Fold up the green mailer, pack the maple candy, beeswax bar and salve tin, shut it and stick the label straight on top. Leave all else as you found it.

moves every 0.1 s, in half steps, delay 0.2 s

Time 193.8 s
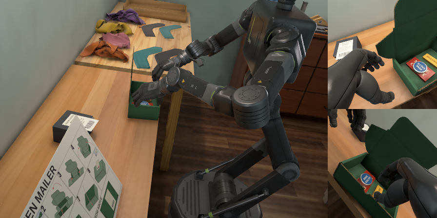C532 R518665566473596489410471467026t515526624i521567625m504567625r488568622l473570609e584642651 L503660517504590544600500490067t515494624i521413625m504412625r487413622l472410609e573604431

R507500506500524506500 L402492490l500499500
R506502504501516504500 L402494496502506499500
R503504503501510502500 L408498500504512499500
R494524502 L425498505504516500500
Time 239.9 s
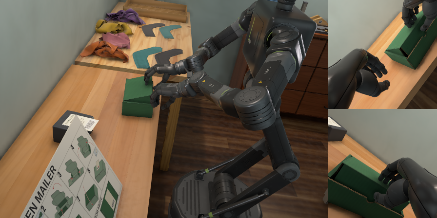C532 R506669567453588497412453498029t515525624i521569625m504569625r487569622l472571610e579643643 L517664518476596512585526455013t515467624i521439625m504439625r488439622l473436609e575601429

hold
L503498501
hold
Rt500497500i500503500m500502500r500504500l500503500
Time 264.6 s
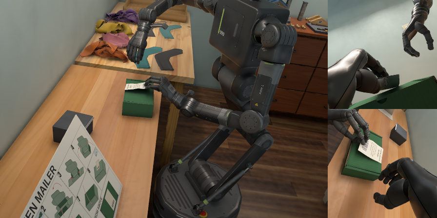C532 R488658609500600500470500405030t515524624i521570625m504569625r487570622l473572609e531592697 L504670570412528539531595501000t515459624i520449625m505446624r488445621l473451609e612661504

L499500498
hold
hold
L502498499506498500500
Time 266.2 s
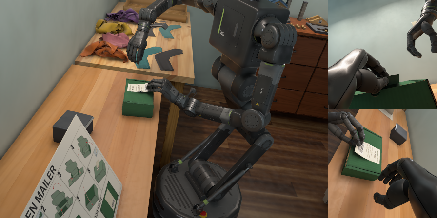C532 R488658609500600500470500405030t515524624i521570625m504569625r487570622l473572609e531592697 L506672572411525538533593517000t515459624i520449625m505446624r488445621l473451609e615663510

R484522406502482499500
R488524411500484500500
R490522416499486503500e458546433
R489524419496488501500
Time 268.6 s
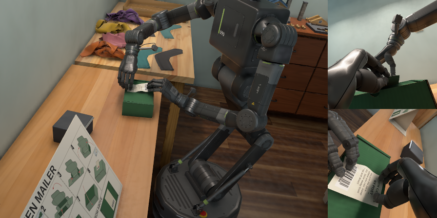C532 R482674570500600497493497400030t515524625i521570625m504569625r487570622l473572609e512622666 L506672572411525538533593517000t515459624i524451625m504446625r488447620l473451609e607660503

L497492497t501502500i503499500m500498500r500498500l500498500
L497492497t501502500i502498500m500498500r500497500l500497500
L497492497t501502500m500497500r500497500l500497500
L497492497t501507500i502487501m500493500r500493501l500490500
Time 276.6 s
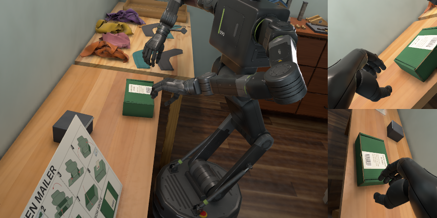C532 R508656603500600500447500415030t515525624i521569626m504570625r487570622l473572609e533592699 L517657519461591516584543465040t515480624i521426626m504425626r488425621l473423609e597590445

hold
Rt500499500i500501500 Li500499500
Rt500493500i500507500m500506500r500506500l500506500 L504492494t500506500i500494500m500494500r500494500l500494500
R500496500t500488500i500512500m500512500r500512500l500509500 L508484488t500512500i500488500m500489500r500489500l500488500e509478497
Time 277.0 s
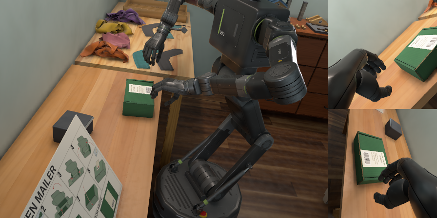C532 R508655604500600500446500416030t515525624i521569626m504570625r487570622l473572609e534589700 L517658519461591516584542465040t515480624i521426626m504425626r488425621l473423609e597590445

Rt500485500i500515500m500515500r500512500l500512500 L508484488t500514500i500486500m500486500r500486500l500487499
Rr500510500
Rm500505500 Ll500497499
Rl500502500
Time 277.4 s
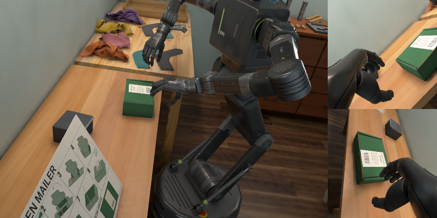C532 R508655604500600500446500416055t515512624i521582626m504583625r487582622l472583609e534589700 L518655517461591516584543465064t515492624i521413626m504413626r488413622l473410609e599587444

Rl500502500 Lt500501500
Rl500502500
hold
Rl500501500
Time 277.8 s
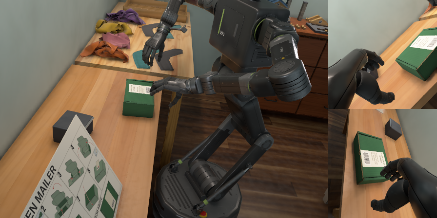C532 R508655604500600500446500416062t515508624i521585626m504585625r487585622l472586609e534589700 L518655517461591516584542465070t515495624i521411626m504410626r488410621l473410609e599586444

hold
hold
hold
hold
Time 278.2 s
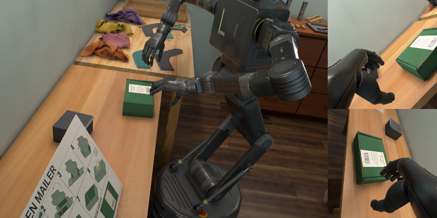C532 R508655604500600500446500416062t515508624i521585626m504585625r487585622l472588609e534589700 L518655517461591516584542465070t515496624i521411626m504410626r488410621l473409609e599586444

hold
hold
hold
hold
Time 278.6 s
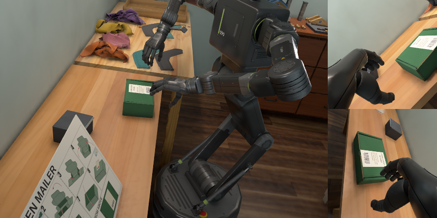C532 R508655604500600500446500416062t515508624i521585626m504585625r487585622l472588609e534589700 L518655518461591516584542465070t515496624i521411626m504410626r488410621l473409609e599586444

done
